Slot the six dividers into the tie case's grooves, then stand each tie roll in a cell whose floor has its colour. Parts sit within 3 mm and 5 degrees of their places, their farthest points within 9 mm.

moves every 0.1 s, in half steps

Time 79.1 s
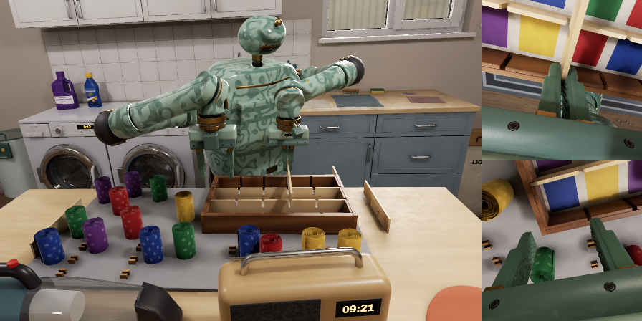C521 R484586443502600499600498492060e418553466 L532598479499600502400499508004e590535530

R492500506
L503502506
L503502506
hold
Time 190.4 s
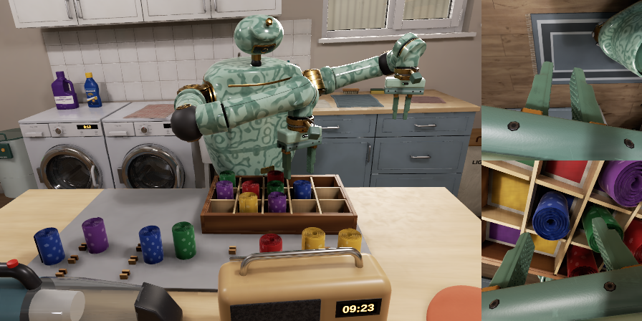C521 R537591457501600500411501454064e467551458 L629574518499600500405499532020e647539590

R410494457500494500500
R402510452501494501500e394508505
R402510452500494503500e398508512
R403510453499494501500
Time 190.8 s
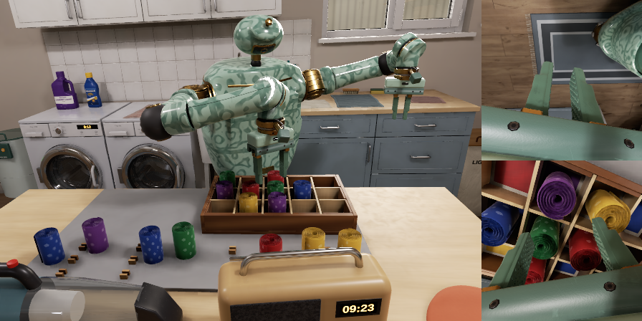C521 R517591446501600500413501451064e447551459 L629574518499600500405499532020e647539590

R403510456499494501500
R402510454500494503500
R405508452501494501500
R406508453500496500500
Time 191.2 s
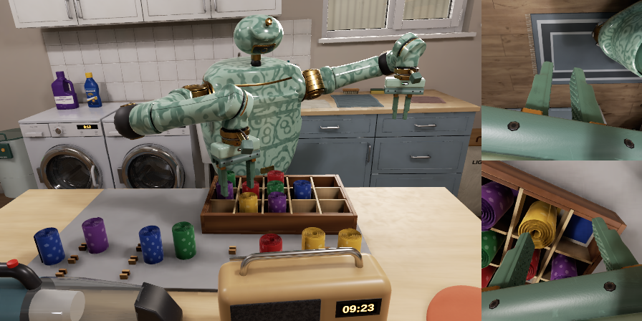C521 R495593435501600501416501446064e430551464 L629574518499600500405499532020e647539590

R405508454499494501500
R403510453499494501500
R403510453499494501500
R403510453499494501500
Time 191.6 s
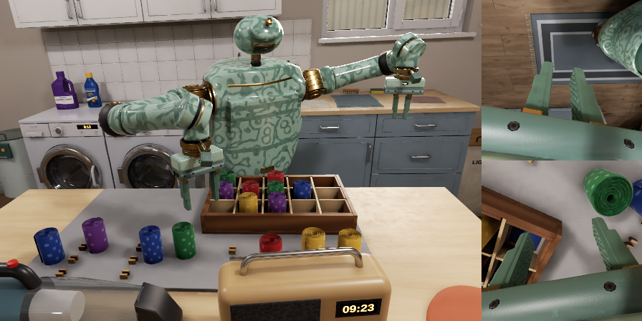C521 R473595424501600500418501443064e418551471 L629574518499600500405499532020e647539590

R405508454500494500500
R405508454500494500500
R412510456499496501500
R436518468499496501500
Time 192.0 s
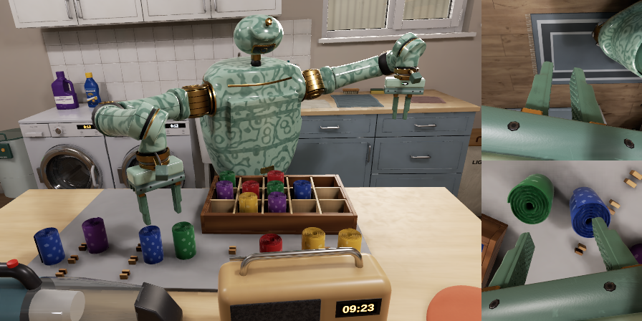C521 R452597413501600500420501439064e412551475 L629574518499600500405499532020e647539590

R463524483
R484516496
hold
hold
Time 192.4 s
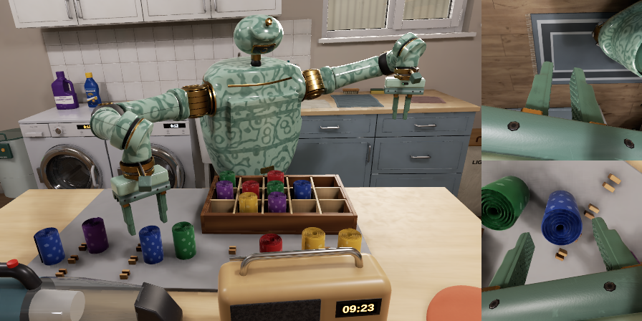C521 R447600410501600500421500439064e411552476 L629574518499600500405499532020e647539590

R504500504
hold
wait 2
R503500506
hold
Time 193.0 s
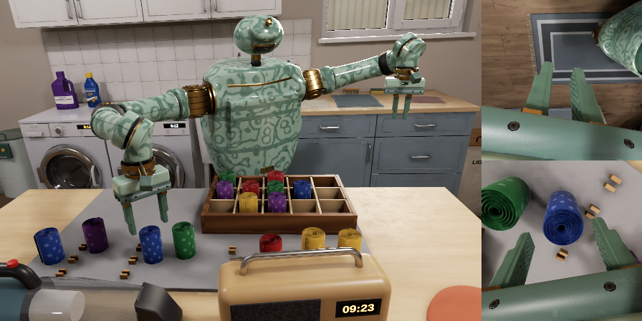C521 R447600410501600500421500439064e411552476 L629574518499600500405499532020e647539590

hold
hold
R501518504
R501536504
R501540504
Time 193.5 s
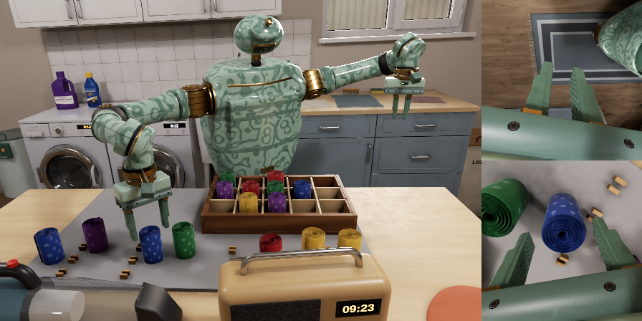C521 R447605410501600500421500439064e411553476 L629574518499600500405499532020e647539590

R500534503
R501520504
hold
hold
hold
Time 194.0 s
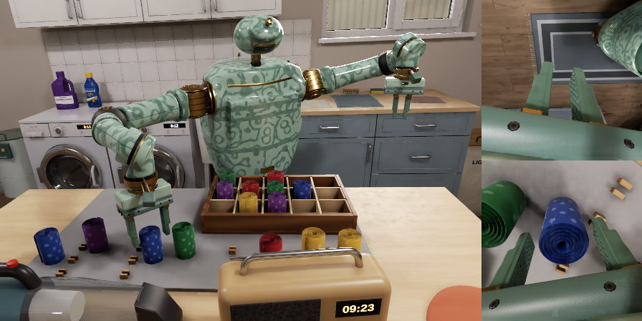C521 R447609410501600500421500439064e411555476 L629574518499600500405499532020e647539590

hold
hold
R499500504
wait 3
R501500504500500500480
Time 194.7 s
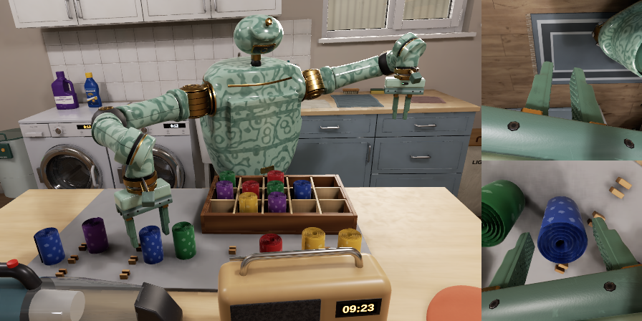C521 R447609410501600500421500439064e411555476 L629574518499600500405499532020e647539590

hold
hold
hold
R503486503
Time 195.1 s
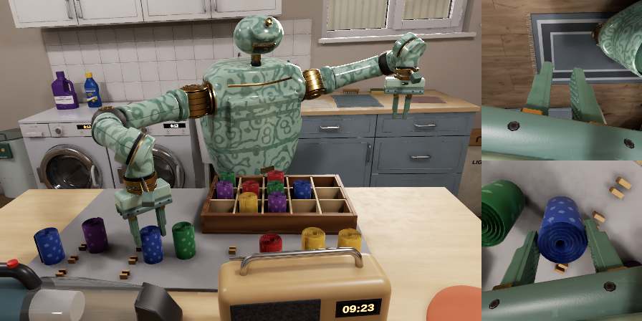C521 R447609410501600500421500439048e411555476 L629574518499600500405499532020e647539590

R503462503499500501494
R503434506
R503414506500500500500
R513412515
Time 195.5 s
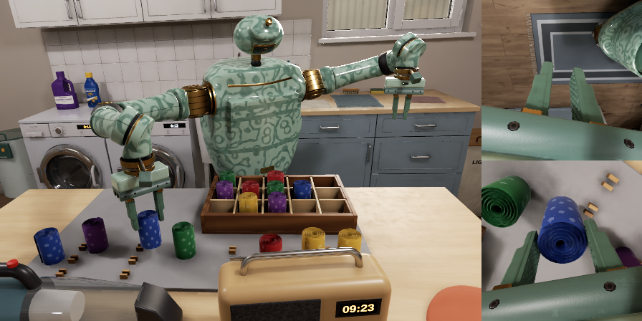C521 R447595410500600499421500439048e411550476 L629574518499600500405499532020e647539590

R530420529
R549446545
R564482560
R571508567
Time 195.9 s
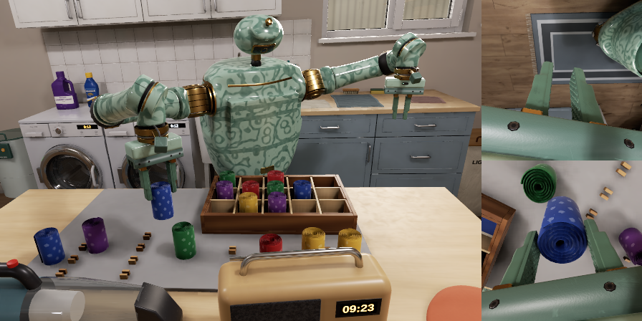C521 R456584419500600499421499438048e412546476 L629574518499600500405499532020e647539590

R576518568
R576520568
R576520568
R576518568
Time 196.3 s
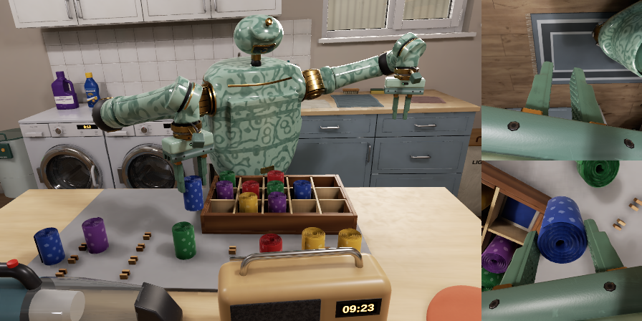C521 R472587433500600499421500439048e414549474 L629574518499600500405499532020e647539590

R574518567
R560520556
R540524536
R521520521
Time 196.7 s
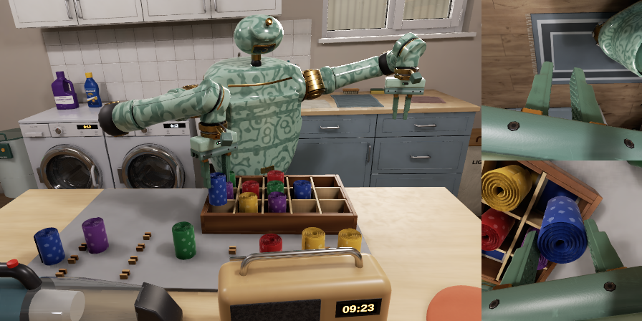C521 R485591444500600500421500439048e419551470 L629574518499600500405499532020e647539590

hold
hold
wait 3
R503502503
hold
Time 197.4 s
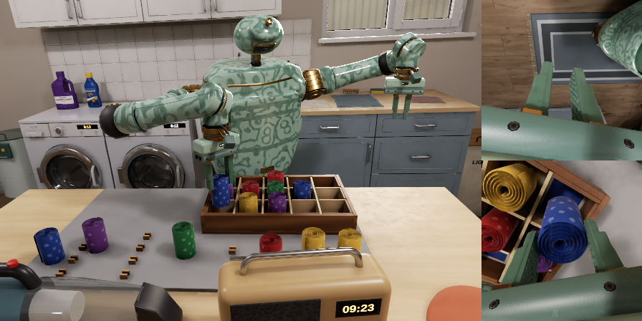C521 R486593445501600500421501439048e419552470 L629574518499600500405499532020e647539590

hold
hold
R500520503
R500540503
R501552504
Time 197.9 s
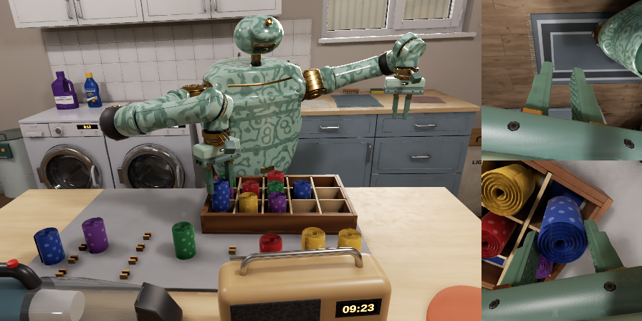C521 R486597444501600500421501439048e419554470 L629574518499600500405499532020e647539590

R501552504
R501540504
R501526504
R503514503
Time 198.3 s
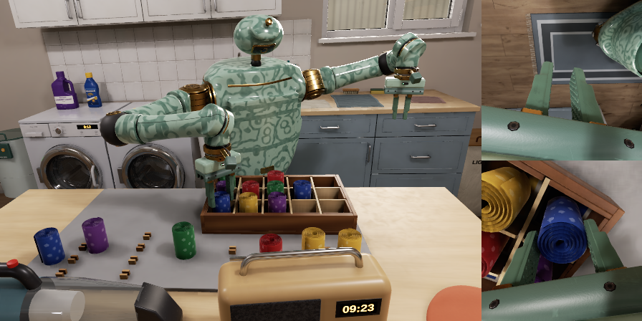C521 R486606445501600500421501439048e418557470 L629574518499600500405499532020e647539590

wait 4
R500500503
hold
hold
R503500503
hold
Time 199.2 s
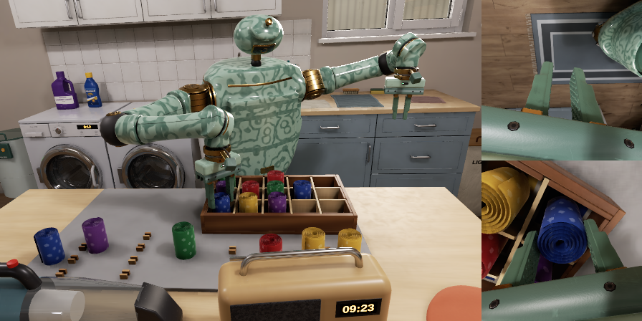C521 R486606445501600500421501439048e418558470 L629574518499600500405499532020e647539590

R503500503499500501516
hold
hold
R501502504
R501498504
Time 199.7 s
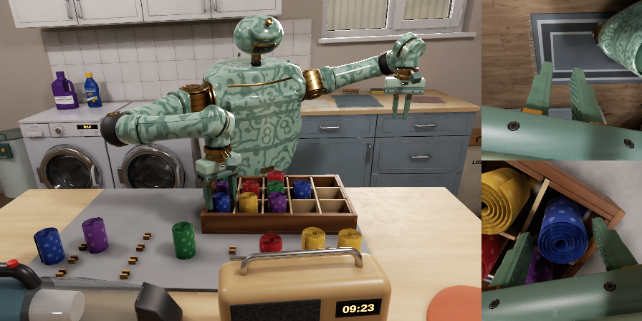C521 R486606445500600500421500439064e418557470 L629574518499600500405499532020e647539590

R501474504
R500446503
R497426494
R488422483
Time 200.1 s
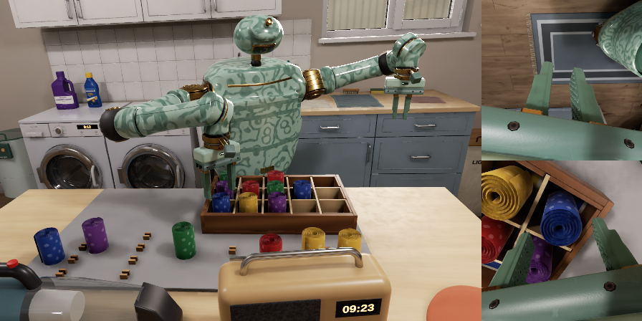C521 R485596444500600499421500439064e419553470 L629574518499600500405499532020e647539590

R470454457501500499500
R455498431
R447522420
R447528420
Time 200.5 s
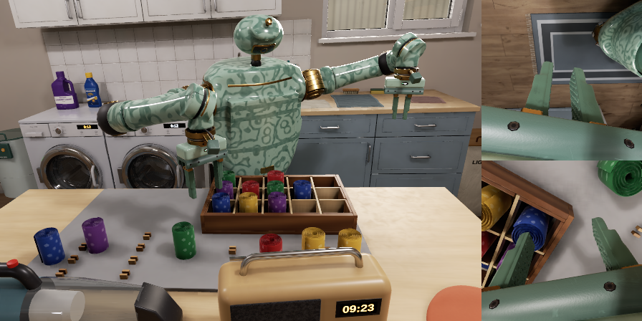C521 R477592430501600500421501439064e417550471 L629574518499600500405499532020e647539590

R448528421
R452528428
R464532451
R478532473
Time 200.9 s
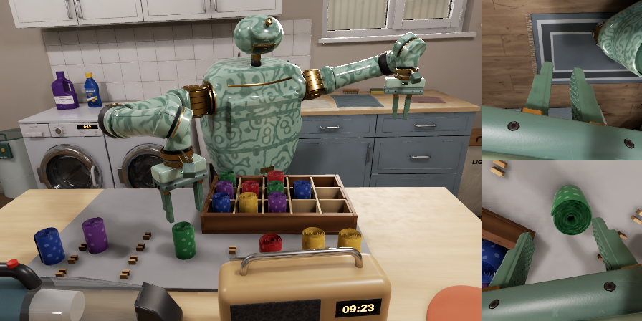C521 R467598415501600501421501439064e418552470 L629574518499600500405499532020e647539590

R493520490
R500508500
hold
hold
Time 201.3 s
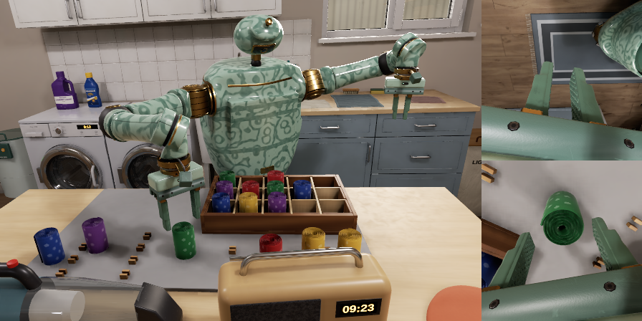C521 R466600413501600500421501439064e418553470 L629574518499600500405499532020e647539590

R500520503
R499536504
R499540504
R500534503
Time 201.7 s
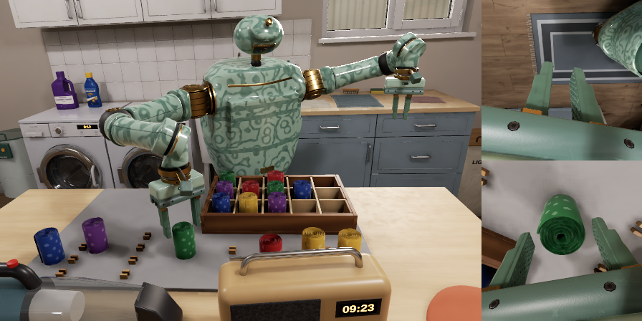C521 R465606413501600500421500439064e418555470 L629574518499600500405499532020e647539590

R501520504
hold
hold
R501500504
hold
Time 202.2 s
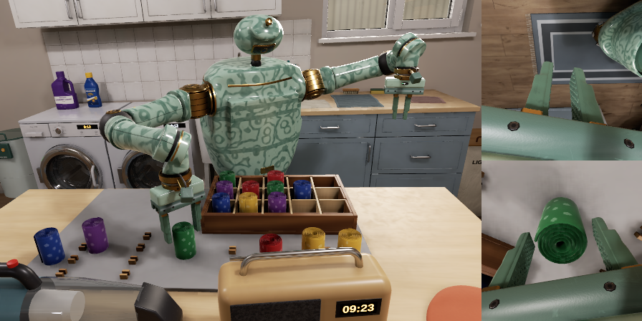C521 R465609413501600500421501439064e418556471 L629574518499600500405499532020e647539590

R501502504499500501480
hold
R501500504
hold
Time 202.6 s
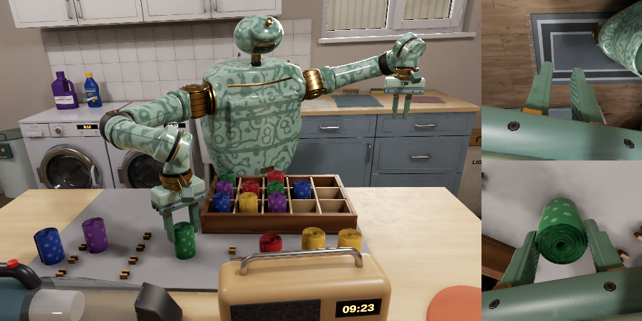C521 R465609413500600499421500439049e418556471 L629574518499600500405499532020e647539590

R501484504
R503456506500500500494
R517432508
R537416514
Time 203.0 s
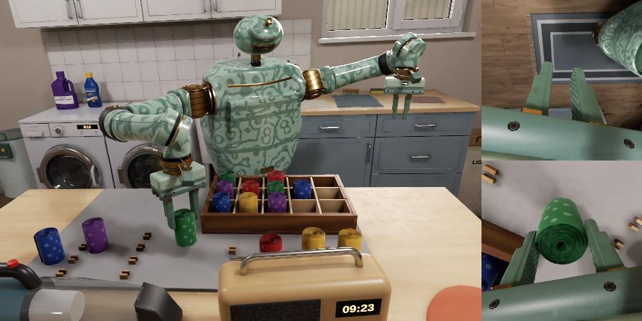C521 R467598414501600499421500439049e418553470 L629574518499600500405499532020e647539590

R564426520
R588452527
R601474531
R605484533
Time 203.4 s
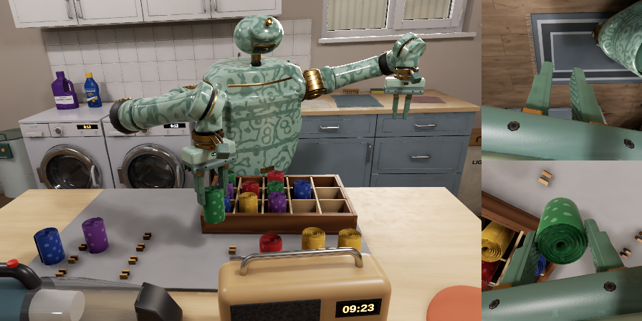C521 R486588419500600499421499439049e428548465 L629574518499600500405499532020e647539590

R605490533
R604492531
R605490533
R605488533
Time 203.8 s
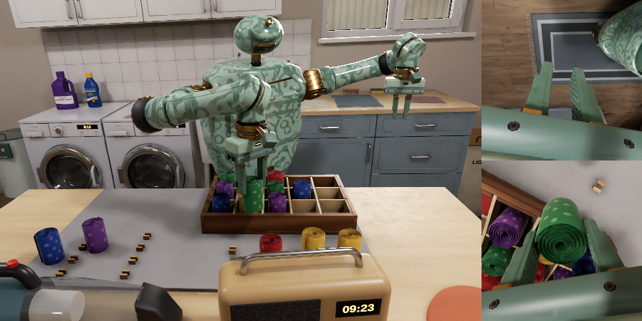C521 R509586426500600500421500439049e444546460 L629574518499600500405499532020e647539590

R605488533
R604490531
R605490533
R605490533
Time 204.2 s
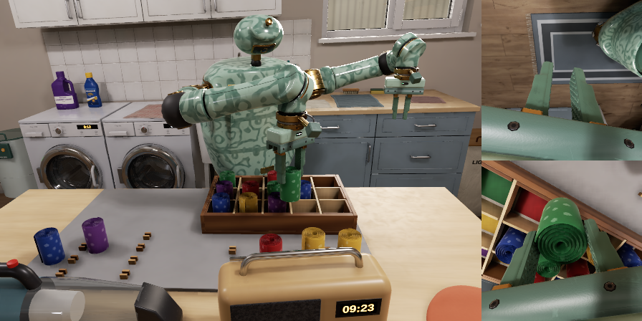C521 R532583432500600500421500439049e464544459 L629574518499600500405499532020e647539590

R604490531
R604492531
R597508530
R579534525
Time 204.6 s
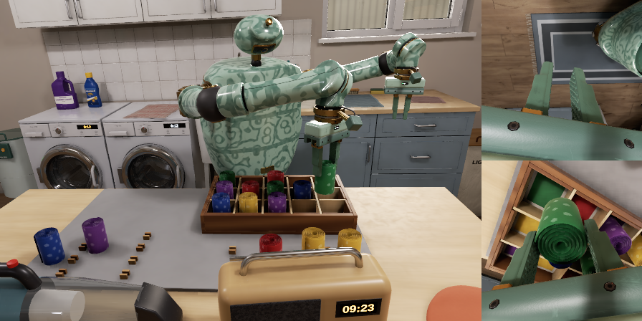C521 R554584439500600500421500439049e485542463 L629574518499600500405499532020e647539590

R551548516
R526552508
R509540503
hold
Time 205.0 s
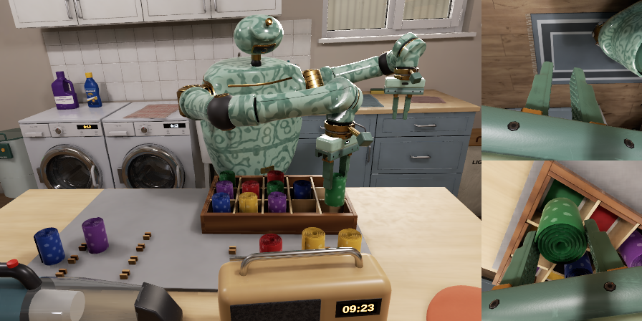C521 R559593440500600500421500439049e492548464 L629574518499600500405499532020e647539590

R500504503
hold
hold
R500520503
R500540503e487534493
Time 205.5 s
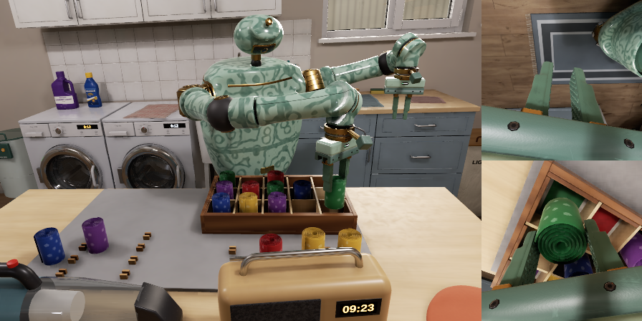C521 R559596440500600500421500439049e491549464 L629574518499600500405499532020e647539590

R500552503
R500554503
R500540503
R500526503
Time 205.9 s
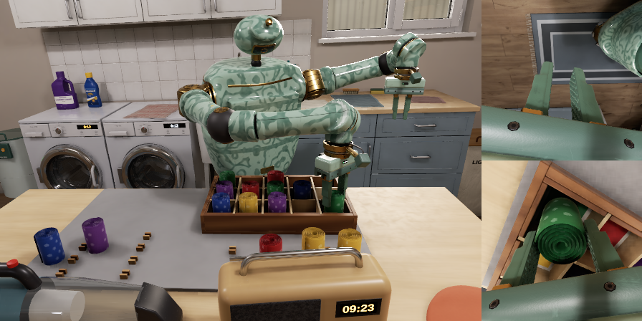C521 R559605440500600500421500439049e491557463 L629574518499600500405499532020e647539590

R500514503
hold
hold
R500502503500500500515
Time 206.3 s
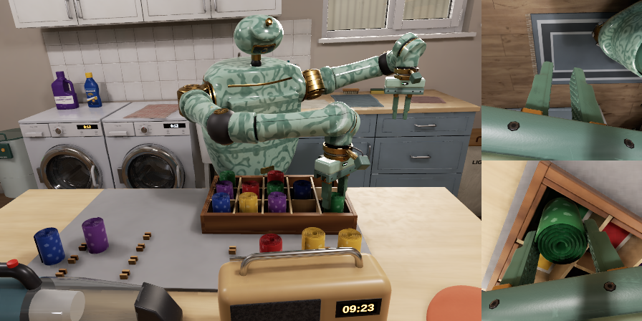C521 R559606440501600500421500439049e491557463 L629574518499600500405499532020e647539590

hold
hold
hold
R503484503
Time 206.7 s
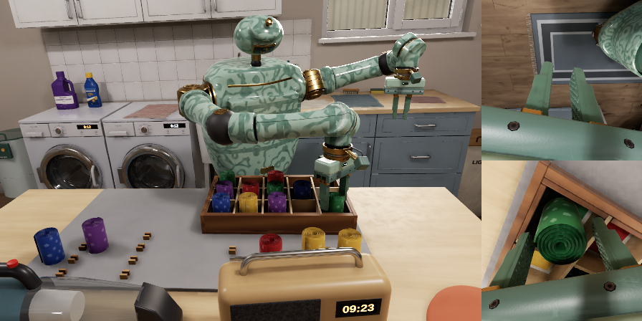C521 R559606440501600500421500439064e490558463 L629574518499600500405499532020e647539590

R503456503
R490432502
R470422499
R443438495
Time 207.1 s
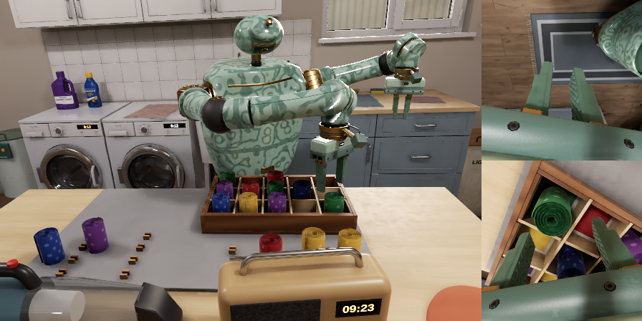C521 R554591439501600499421500439064e488549463 L629574518499600500405499532020e647539590

R415474490
R398500487
R392506487e385514483
R392508487e388516491
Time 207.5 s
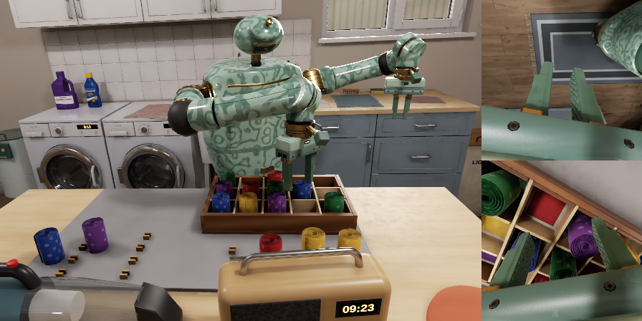C521 R532590435501600499421501438064e467548458 L629574518499600500405499532020e647539590

R392508487
R392508487
R390506487
R392506487
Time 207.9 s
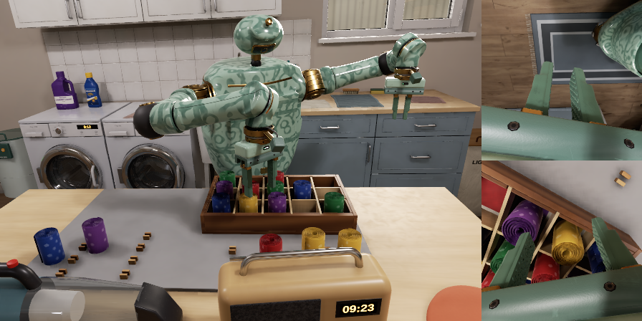C521 R509591431501600499421501438064e445550459 L629574518499600500405499532020e647539590

R392508487
R395508487
R395506487
R395506487
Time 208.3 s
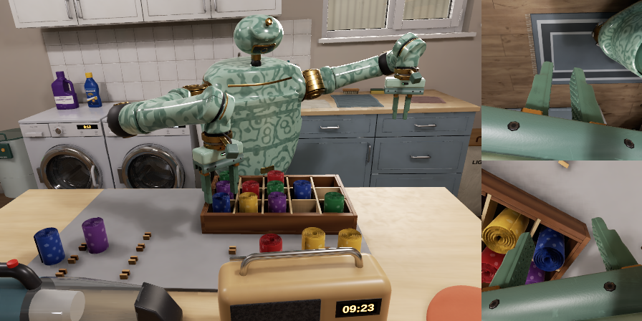C521 R485592428501600499421500438064e426550466 L629574518499600500405499532020e647539590

R395506487
R395506487
R395506487
R395506487
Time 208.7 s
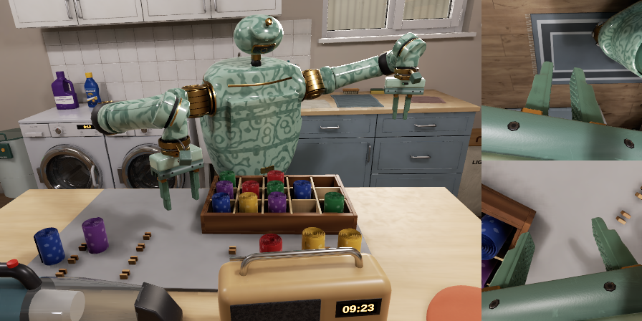C521 R461594424501600499421500438064e412551475 L629574518499600500405499532020e647539590

R395506487
R394504486
R395504487
R395506487
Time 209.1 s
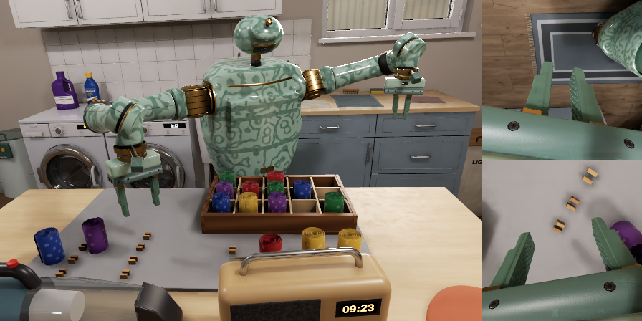C521 R438595420501600499421500438064e402552484 L629574518499600500405499532020e647539590

R395506487
R395506487
R398504487500500500500
R395504487
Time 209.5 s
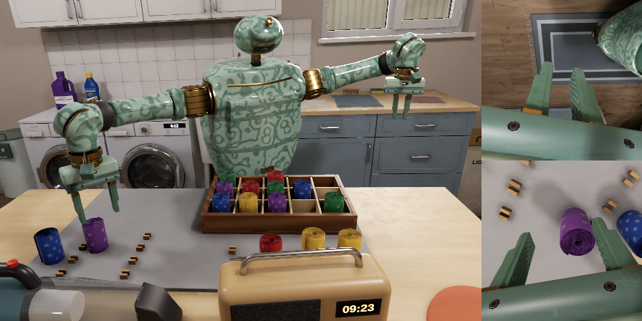C521 R414596416501600499421501438064e398552489 L629574518499600500405499532020e647539590

R397506486
R398506487
R399504488
R418510492
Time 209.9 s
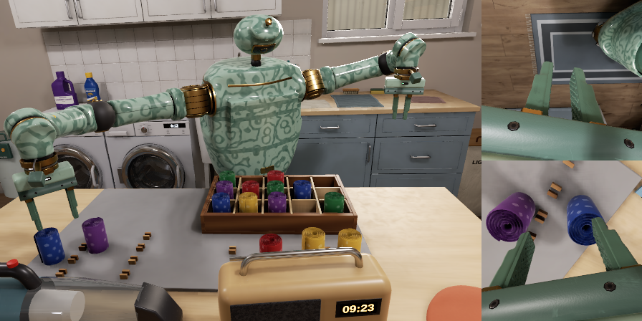C521 R391597413501600499421501439064e399552488 L629574518499600500405499532020e647539590

R449520498
R479518502
R496508504
R503502506
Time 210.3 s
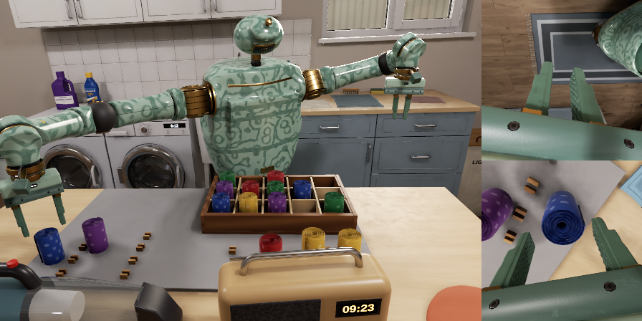C521 R386600412501600499421500439064e400553487 L629574518499600500405499532020e647539590

R506500506500500500500
R506500506
hold
R504510504
